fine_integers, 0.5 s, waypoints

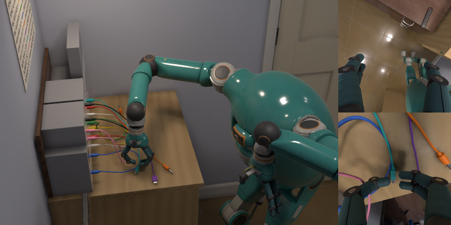R 490 -237 31, 9 14 -99, -75 66 2, 16, tips 0 -17 128, 12 16 129, -12 16 129. L 366 311 261, 0 0 -100, 0 -100 0, 126, tips 0 75 145, 12 -74 147, -12 -74 147. Base. Camera 1128 1046 1305, -43 -69 -58, -85 53 -1
48988,-23676,3051,-12308,27287,1393,1553,0,-1661,12767,1152,1587,12927,-1151,1617,12886,36574,31100,26132,31403,33,17,12610,0,7514,14545,1152,-7404,14655,-1151,-7404,14655,0,0,0

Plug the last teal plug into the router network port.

49056,-23944,51,-11559,27569,1234,1684,0,-1719,12988,1152,1701,13056,-1152,1631,13043,36578,31114,26138,31401,37,25,12610,0,7514,14545,1152,-7404,14655,-1152,-7404,14655,4,-2,1
